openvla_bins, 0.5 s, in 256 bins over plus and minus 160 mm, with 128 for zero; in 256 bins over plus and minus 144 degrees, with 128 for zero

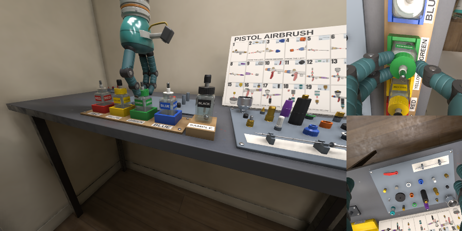R 245 -148 4, 0 94 35, -83 -20 53, 126, tips 0 -75 146, 12 74 147, -12 74 147. L -81 -67 300, -1 94 34, -34 32 -88, 23, tips 0 21 145, 12 -20 146, -12 -20 146. Base. Head 34 20. Camera 121, 0 -94 -35

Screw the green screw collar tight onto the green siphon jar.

128 128 128 128 128 128 255 128 128 128 128 128 128 128 128 128 127 128 129 128 151 136 15 128 123 126 128 133 126 128 131 127 128 128 128 128 128
